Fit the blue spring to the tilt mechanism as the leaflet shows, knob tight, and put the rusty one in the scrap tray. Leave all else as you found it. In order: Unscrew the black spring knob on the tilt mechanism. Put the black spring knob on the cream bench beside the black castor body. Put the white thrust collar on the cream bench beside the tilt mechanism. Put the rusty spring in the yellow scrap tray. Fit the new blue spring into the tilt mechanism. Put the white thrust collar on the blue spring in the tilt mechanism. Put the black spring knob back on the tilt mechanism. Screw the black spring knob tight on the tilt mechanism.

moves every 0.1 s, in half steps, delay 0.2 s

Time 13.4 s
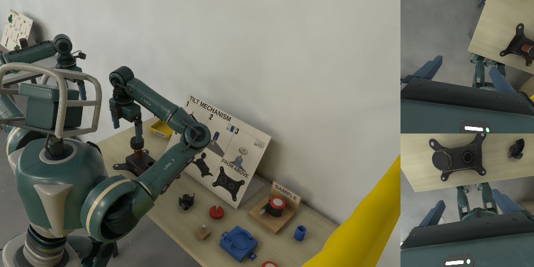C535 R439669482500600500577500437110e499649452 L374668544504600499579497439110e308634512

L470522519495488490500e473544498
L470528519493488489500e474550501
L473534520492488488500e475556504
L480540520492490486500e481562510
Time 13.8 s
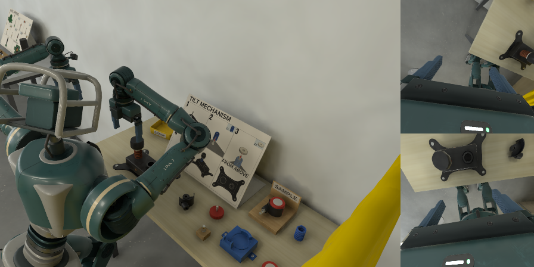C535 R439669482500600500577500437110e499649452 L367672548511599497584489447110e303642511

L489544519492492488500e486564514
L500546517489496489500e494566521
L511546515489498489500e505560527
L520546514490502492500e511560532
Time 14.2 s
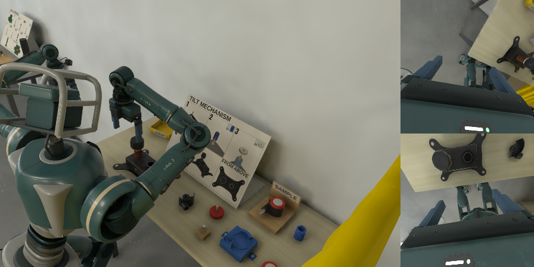C535 R439669482500600500577500437110e499649452 L364682553522597490586476454110e298658514

L531546514494506493500e519556539
L543542512493508495500e528552540
L552536511494510498500e536544546
Re500498500 L555530508497512501500e543534546
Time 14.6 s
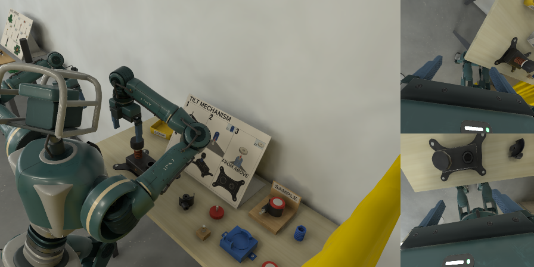C535 R439669482500600500577500437110e499649452 L370691555527595484582468453110e302670522

Re500502500 L559524507500514504500e545520545
L560516505504514506500e550510544
Re500502500 L561510503505514508500e551502540
L556504504507514509500e550492538
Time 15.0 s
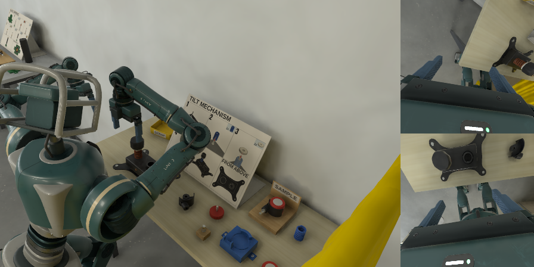C535 R439670482500600500577500437110e499649452 L381696557524595481579469447110e309675529

Re500498500 L552498504511514511500e549484533
Re498498499 L546496502513514511500e547478528
L542492503513512511500e545474523
L535488504513508511500e542472520
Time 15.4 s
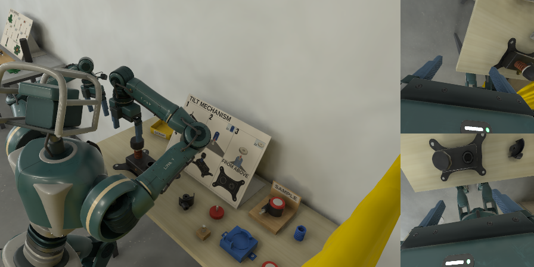C535 R439670482500600500577500437110e499649452 L394696558513598486574480436110e323672539

L530488505513506511500e537472516
L525490503513506511500e530472511
L519490505512506509500e525474507
L514490503510504508500e521478506
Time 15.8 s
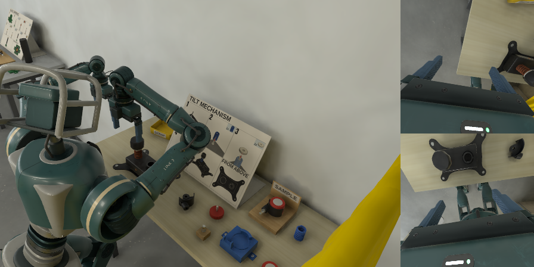C535 R439669482500600500577500437110e499649452 L400694558504600494572493431110e331666542

L509492504507502505500
L506496502
L502498501502502501500
hold
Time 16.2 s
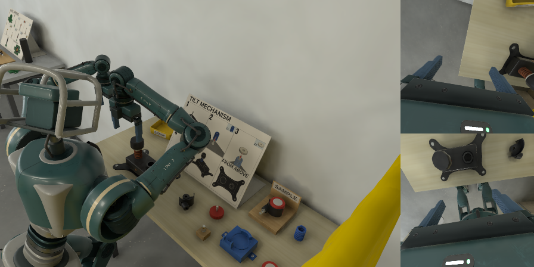C535 R439669482500600500577500437110e499649452 L403693559500600500571499429110e334663543

hold
hold
R500502504500520500500e503478486
R501506509500542500497e506450468
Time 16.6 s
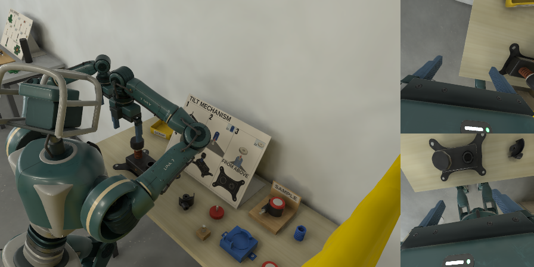C535 R439669482500600500577500437110e499649452 L403692559500600500570500429110e334663543

R501508513500566500500e501424451
R502510518500584500494e494424453
R503510520500594500500e489446468
R503510520502594501500e489468483
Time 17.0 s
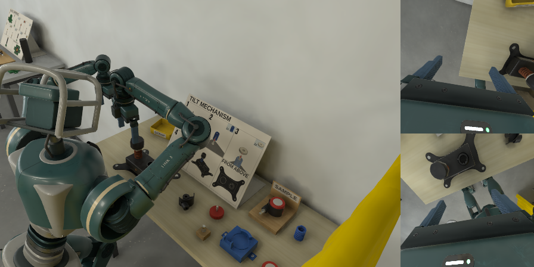C535 R439671484501600499550499413104e499640446 L403692559500600500570500429110e334663543

R503512520502596501500e489476489
R501512520500596500496e486476491
R501512520500594500500e484476492
R501512520500594500497
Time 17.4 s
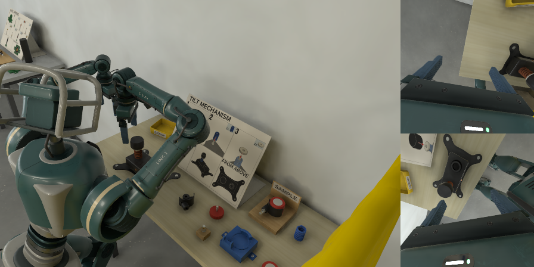C535 R440673488500600500482500402100e497631441 L403692559500600500570500429110e334663543

R501512520500594500500
R501512520500596500500
R501510520502596501500
R501510520503596499496e475472493
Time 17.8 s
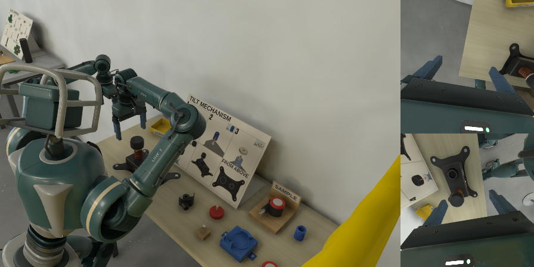C535 R440676493500600499418499443097e492625440 L403692559500600500570500429110e334663543

R503512520500594500500e472472494
R503512520500596500497
R501512520500596500500
R501510520500596500500
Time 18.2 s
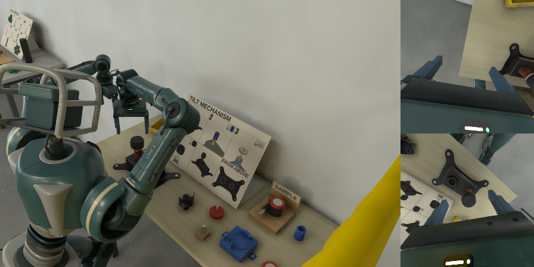C535 R440679497500600499400500509090e487620439 L403692559500600500570500429110e334663543

R501512520500594500500
R503512520501594498496
R502512518501596498500e460478498
R502510518500596500497e458480497
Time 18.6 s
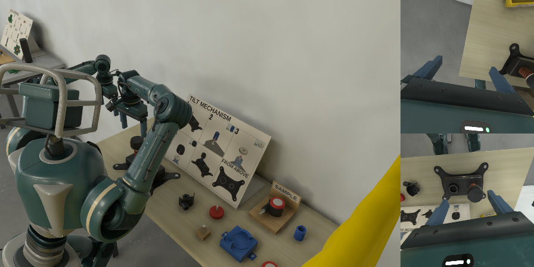C535 R441681501500600499424500564086e482617439 L403692559500600500570500429110e334663543

R501510520502594501500
R503512520500594500500
R503512520500594500500
R501510520500590500497
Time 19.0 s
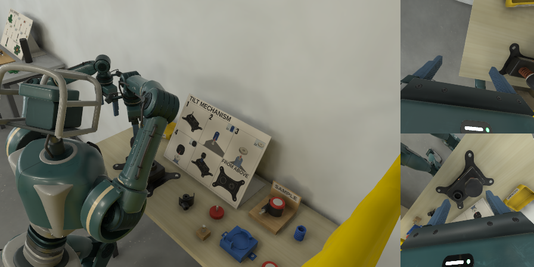C535 R441683505500600500483500599083e474613439 L403692559500600500570500429110e334663543

R501508515500572500500
R500506511500552500500
R500504504500528500500
hold
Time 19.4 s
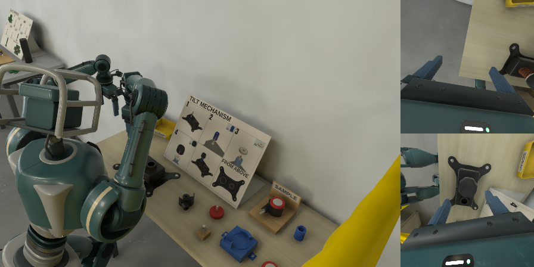C535 R441686509500600499544501590080e466612441 L403692559500600500570500429110e334663543

hold
hold
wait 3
R500506500500512500500
R497514501501526498490
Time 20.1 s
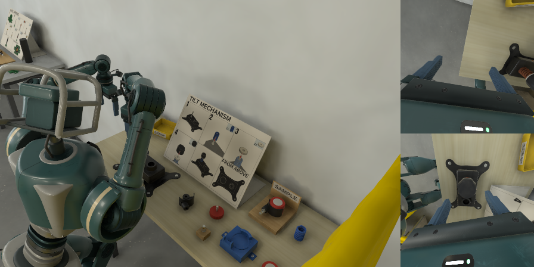C535 R441686509500600499548501588080e465612441 L403692559500600500570500429110e334663543

R497518501501534498500
R497518501500536500500
R498518499502536501500
R498520499500536500500
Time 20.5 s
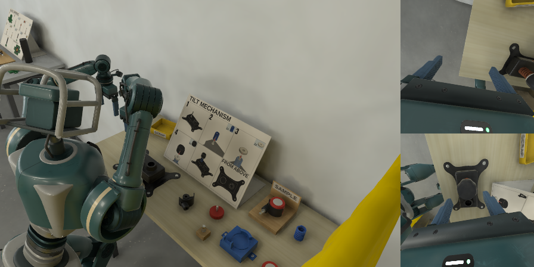C535 R441688509500600500564500577070e462611442 L402692559500600500570500429110e334663543

R497524501500534500500
R499532502500532500500
R500540500500520500500
R498544499
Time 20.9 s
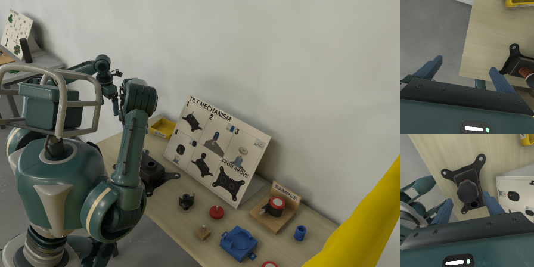C535 R440693510500600500581500558070e459611443 L402692559500600500570500429110e334663543

R498542499
R500536500
R500522500
hold
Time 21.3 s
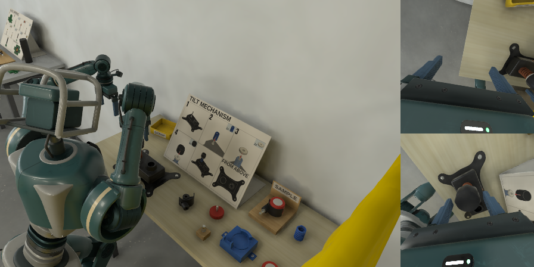C535 R440702510500600500585500553070e458614446 L403692559500600500570500429110e334663543

R500500500
R500500500500500500460
R500500500500500500460
R500500500500500500460
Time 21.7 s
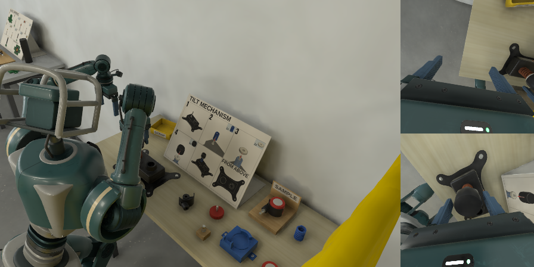C535 R440704510500600500585500553069e458614446 L403692559500600500570500429110e334663543

R500500500500500500460
R498500499500500500490
R498500499500500500490
R498500499500500500490
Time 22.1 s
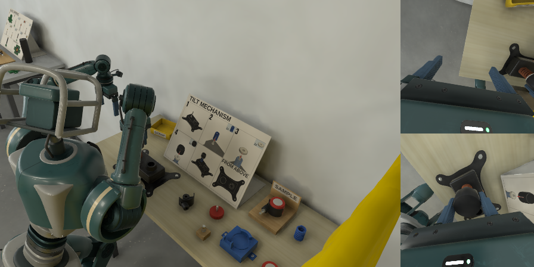C535 R441704510500600500585500553053e458614446 L403692559500600500570500429110e334663543

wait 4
R498498499500454500500
R496498499499406502500
R496498499499386502500e567524510
R496498499499386502500
R496498499499384502500
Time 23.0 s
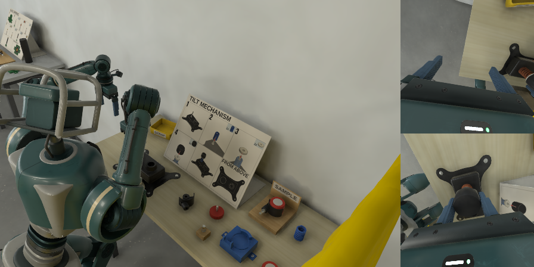C535 R441704510500600500555500583053e466617447 L403692559500600500570500429110e334663543

R496496499497384501500
R497496497498384499500
R497496497498384499500
R497496497498384499500
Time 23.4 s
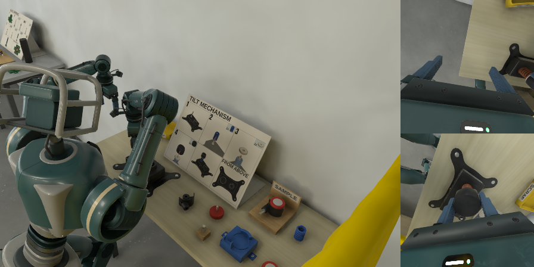C535 R441704510500600501476500597053e476622449 L403692559500600500570500429110e334663543

R497496497498384499500
R497496497498384499500
R497496497498386499500
R497496497498384499500
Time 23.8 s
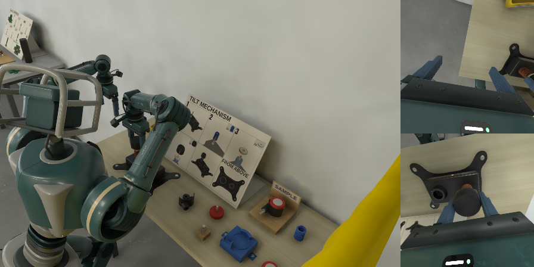C535 R441704510500600501417499556053e482628450 L403692559500600500570500429110e334663543

R497496497499384497500
R497496497499384497500e514526509
R497496497499384497500
R497496497501386498500
